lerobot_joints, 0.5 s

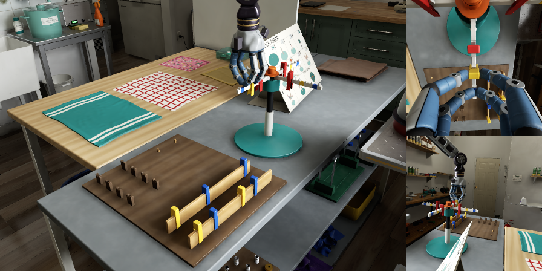R joints -31 21 107 0 53 -147, 659 264 1125, -1 -1 -100, -100 3 1, 16, tips 18 -16 145, 18 16 146, -18 8 144, -18 -6 143. Torso joints 511. Base. Camera 80 1076 1499, 60 -63 -49, -74 -67 -4
{"j1.pos": -31.4, "j2.pos": 20.9, "j3.pos": 106.6, "j4.pos": -0.2, "j5.pos": 53.1, "j6.pos": -147.1, "grip.pos": 12, "thumb_x.pos": 17.8, "thumb_y.pos": -16.0, "thumb_z.pos": 145.4, "index_x.pos": 18.4, "index_y.pos": 15.8, "index_z.pos": 146.3, "middle_x.pos": -18.4, "middle_y.pos": 8.1, "middle_z.pos": 143.7, "ring_x.pos": -18.4, "ring_y.pos": -6.0, "ring_z.pos": 143.2, "t1.pos": 511.4, "forward.pos": 0.0, "left.pos": 0.0, "turn_left.pos": 0.0}

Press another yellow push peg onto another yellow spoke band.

{"j1.pos": -33.5, "j2.pos": 17.8, "j3.pos": 102.8, "j4.pos": 0.0, "j5.pos": 59.9, "j6.pos": -145.5, "grip.pos": 33, "thumb_x.pos": 18.8, "thumb_y.pos": -28.5, "thumb_z.pos": 146.4, "index_x.pos": 18.4, "index_y.pos": 28.9, "index_z.pos": 145.7, "middle_x.pos": -18.4, "middle_y.pos": 27.3, "middle_z.pos": 146.0, "ring_x.pos": -18.4, "ring_y.pos": -25.8, "ring_z.pos": 146.0, "t1.pos": 511.5, "forward.pos": 0.0, "left.pos": -0.1, "turn_left.pos": 0.0}
